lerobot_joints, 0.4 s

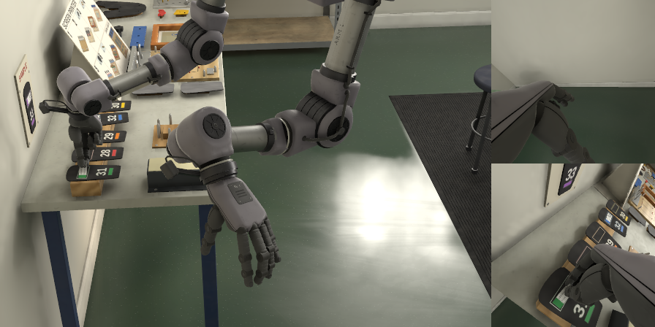R joints 8 9 72 -4 -87 116, 421 -382 68, 18 35 -92, -42 -82 -39, 0, tips 15 40 124, 21 52 125, 5 51 126, -12 41 60, -27 39 55. L joints 11 -2 94 -43 -98 96, 463 377 257, 19 7 -98, 18 -98 -4, 96, tips 15 12 123, 26 -105 124, 5 -106 125, -16 -106 122, -40 -102 103. Torso joints 666. Base. Camera 980 1209 1040, -47 -71 -52, -83 56 -1
{"right_j1.pos": 8.3, "right_j2.pos": 9.0, "right_j3.pos": 72.0, "right_j4.pos": -3.6, "right_j5.pos": -86.6, "right_j6.pos": 115.8, "right_grip.pos": 0, "right_thumb_x.pos": 15.1, "right_thumb_y.pos": 39.6, "right_thumb_z.pos": 124.5, "right_index_x.pos": 20.9, "right_index_y.pos": 52.3, "right_index_z.pos": 124.9, "right_middle_x.pos": 5.0, "right_middle_y.pos": 51.1, "right_middle_z.pos": 125.7, "right_ring_x.pos": -11.5, "right_ring_y.pos": 41.1, "right_ring_z.pos": 60.4, "right_little_x.pos": -27.4, "right_little_y.pos": 38.9, "right_little_z.pos": 54.6, "left_j1.pos": 10.5, "left_j2.pos": -1.9, "left_j3.pos": 93.7, "left_j4.pos": -42.8, "left_j5.pos": -97.9, "left_j6.pos": 95.6, "left_grip.pos": 100, "left_thumb_x.pos": 15.0, "left_thumb_y.pos": 12.0, "left_thumb_z.pos": 123.1, "left_index_x.pos": 25.9, "left_index_y.pos": -105.4, "left_index_z.pos": 124.4, "left_middle_x.pos": 5.0, "left_middle_y.pos": -106.2, "left_middle_z.pos": 125.3, "left_ring_x.pos": -16.1, "left_ring_y.pos": -106.4, "left_ring_z.pos": 121.7, "left_little_x.pos": -39.7, "left_little_y.pos": -102.0, "left_little_z.pos": 103.2, "t1.pos": 665.5, "forward.pos": 0.0, "left.pos": 0.0, "turn_left.pos": 0.0}

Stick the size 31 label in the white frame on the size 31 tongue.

{"right_j1.pos": 16.0, "right_j2.pos": 2.0, "right_j3.pos": 54.6, "right_j4.pos": -26.4, "right_j5.pos": -87.9, "right_j6.pos": 121.2, "right_grip.pos": 0, "right_thumb_x.pos": 15.1, "right_thumb_y.pos": 44.6, "right_thumb_z.pos": 122.9, "right_index_x.pos": 20.9, "right_index_y.pos": 50.0, "right_index_z.pos": 124.0, "right_middle_x.pos": 5.0, "right_middle_y.pos": 49.4, "right_middle_z.pos": 124.9, "right_ring_x.pos": -11.5, "right_ring_y.pos": 41.0, "right_ring_z.pos": 60.5, "right_little_x.pos": -27.4, "right_little_y.pos": 38.9, "right_little_z.pos": 54.7, "left_j1.pos": 10.5, "left_j2.pos": -1.9, "left_j3.pos": 93.7, "left_j4.pos": -42.8, "left_j5.pos": -98.0, "left_j6.pos": 95.6, "left_grip.pos": 100, "left_thumb_x.pos": 15.0, "left_thumb_y.pos": 11.9, "left_thumb_z.pos": 123.1, "left_index_x.pos": 25.9, "left_index_y.pos": -105.4, "left_index_z.pos": 124.4, "left_middle_x.pos": 5.0, "left_middle_y.pos": -106.2, "left_middle_z.pos": 125.3, "left_ring_x.pos": -16.1, "left_ring_y.pos": -106.4, "left_ring_z.pos": 121.7, "left_little_x.pos": -39.7, "left_little_y.pos": -102.0, "left_little_z.pos": 103.2, "t1.pos": 665.5, "forward.pos": 0.0, "left.pos": 0.2, "turn_left.pos": 0.0}
